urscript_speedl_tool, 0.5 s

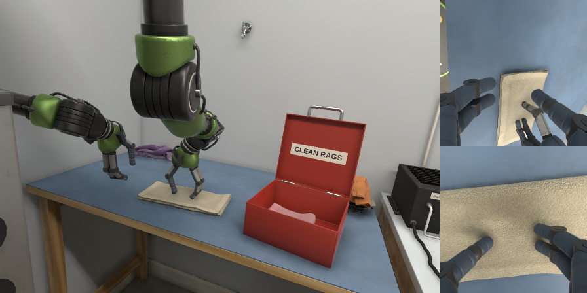R -92 372 809, 0 100 -1, 95 0 -31, 52, tips 0 -35 145, 12 33 146, -12 34 146. L -265 289 768, 23 90 38, 25 -43 87, 44, tips 0 31 145, 12 -30 146, -12 -30 146. Base. Camera 397, 2 25 97, 100 -7 0

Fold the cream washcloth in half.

speedl(in_tool([0.000, 0.000, 0.001, 0.00, 0.00, 0.00]), a=5) # right
rq_move(168) # right
set_thumb([0.000, 0.011, 0.000]) # right
set_index([0.000, -0.008, 0.000]) # right
set_middle([0.000, -0.011, 0.000]) # right
speedl(in_tool([0.000, 0.000, 0.000, 0.00, 0.00, 0.00]), a=5) # left
rq_move(165) # left
set_thumb([0.000, 0.000, 0.000]) # left
set_index([0.000, 0.000, 0.000]) # left
set_middle([0.000, 0.000, 0.000]) # left
set_base([0.000, 0.000, 0.000])
